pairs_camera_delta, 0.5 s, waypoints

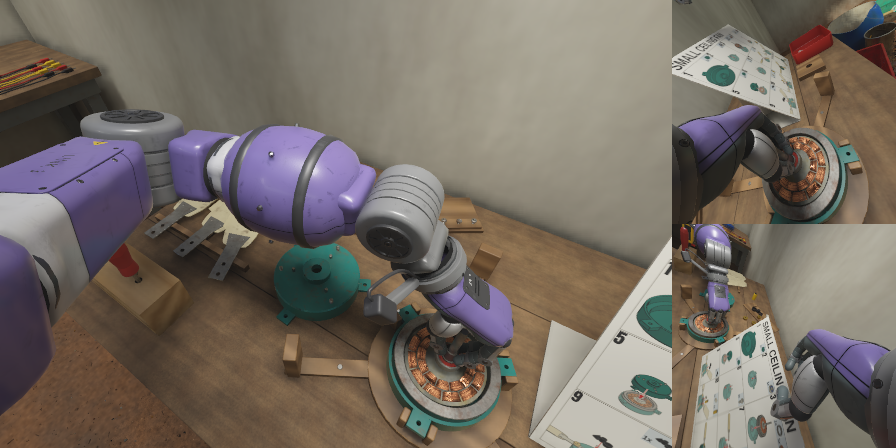R 478 76 163, 0 68 73, -34 -69 64, 16, tips 17 25 106, 17 69 108, 6 44 74, -10 40 66. L 149 160 408, -3 69 72, -95 -23 18, 7, tips 15 -32 124, 23 -55 124, 6 -55 124, -10 -41 60. Base. Head 32 47. Camera 493, 0 -68 -73

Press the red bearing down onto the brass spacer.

R: position x=+1 y=-1 z=+1 rotation rx=-0.1 ry=+0.0 rz=+0.0 grip=+1 thumb thumb_x=+0 thumb_y=+0 thumb_z=+0 index index_x=+0 index_y=+0 index_z=+0 middle middle_x=+0 middle_y=+0 middle_z=+0 ring ring_x=+0 ring_y=+0 ring_z=+0 | L: position x=-2 y=+13 z=+15 rotation rx=+0.0 ry=-0.6 rz=+0.6 grip=-1 thumb thumb_x=+1 thumb_y=-3 thumb_z=-1 index index_x=+1 index_y=-2 index_z=+1 middle middle_x=+0 middle_y=-1 middle_z=+1 ring ring_x=+0 ring_y=+0 ring_z=+2 | base forward=+0 left=+0 turn_left=+0.0
